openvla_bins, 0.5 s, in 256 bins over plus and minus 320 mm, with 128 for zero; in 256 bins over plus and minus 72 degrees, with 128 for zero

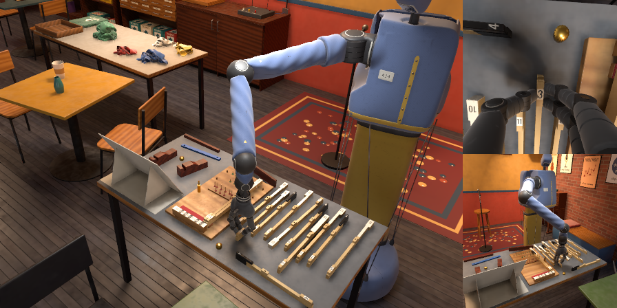R 45 333 1781, -2 83 55, -77 -36 52, 6, tips 0 -15 176, 15 14 178, -15 14 178. Base. Camera 1293, 2 -84 -55

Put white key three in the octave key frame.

128 117 121 128 128 128 0 128 128 128 128 128 128 128 128 128 128 128 128
